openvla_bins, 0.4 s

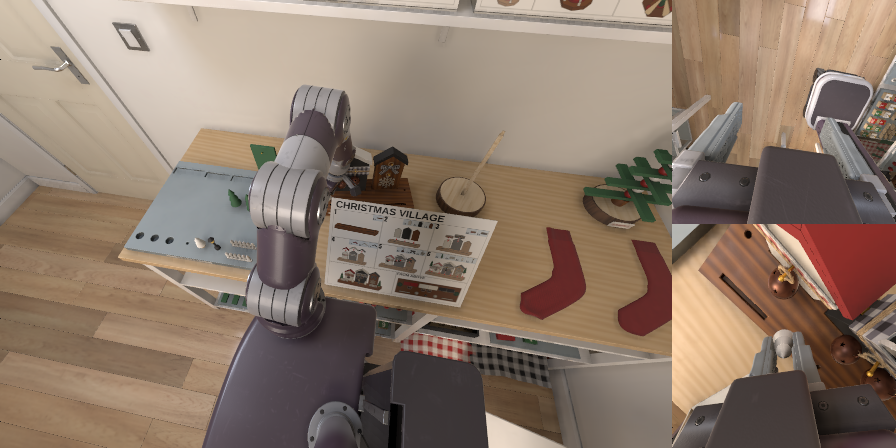R -28 -103 914, -18 40 90, 54 -72 43, 22. L -433 710 302, 0 51 86, 17 -84 51, 94. Base. Head -80 59. Camera 833, 0 -52 -86

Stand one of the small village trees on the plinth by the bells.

135 129 134 128 128 128 50 128 128 128 128 128 128 255 128 128 128 128 128
